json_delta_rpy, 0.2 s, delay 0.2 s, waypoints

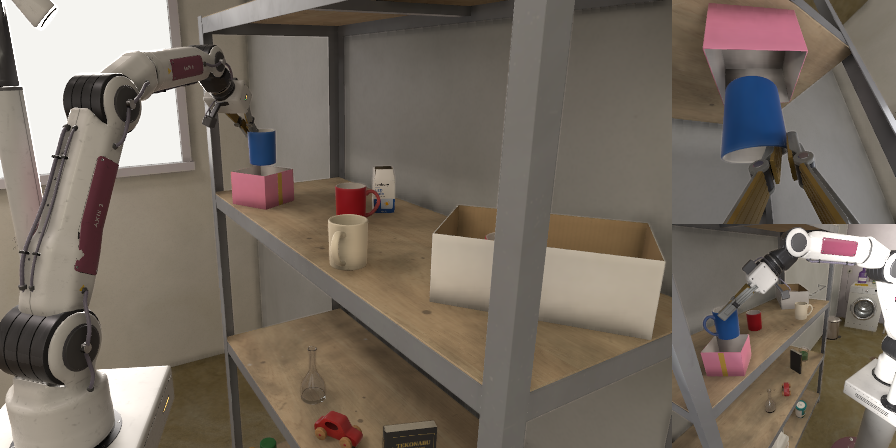R 302 674 1298, 29 71 -64, -93 38 0, 8. Camera 398 -757 1460, 9 95 -29, 100 -10 -1

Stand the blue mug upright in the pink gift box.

{"arm": {"position": {"x": 0.0, "y": -0.7, "z": -27.9}, "rotation": {"roll": 0.1, "pitch": -0.1, "yaw": -0.7}, "grip": 0.00}}
